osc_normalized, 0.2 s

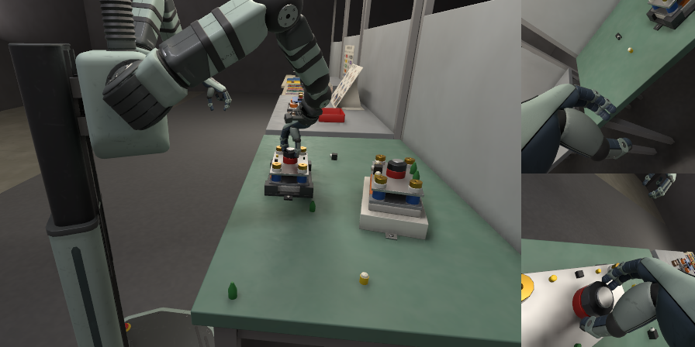R 482 -33 953, 0 0 -100, -7 100 0, 52, tips 13 7 104, 20 71 105, 5 71 105, -9 34 55. L 374 388 1016, 0 0 -100, -94 34 -1, 37, tips 12 -15 105, 20 -64 105, 5 -64 105, -8 -34 55. Base. Camera 53 -863 1248, 34 86 -37, 93 -37 1

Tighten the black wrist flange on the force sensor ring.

[0.006, 0.008, 0.002, -0.001, -0.004, 0.666, -0.27, 0.000, 0.000, 0.000, 0.000, 0.000, 0.000, 0.000, 0.000, 0.000, 0.000, 0.000, 0.000, -0.001, 0.002, 0.000, 0.000, 0.000, 0.000, 0.08, 0.000, 0.000, 0.000, 0.000, 0.000, 0.000, 0.000, 0.000, 0.000, 0.000, 0.000, 0.000, 0.000, 0.000, 0.000]
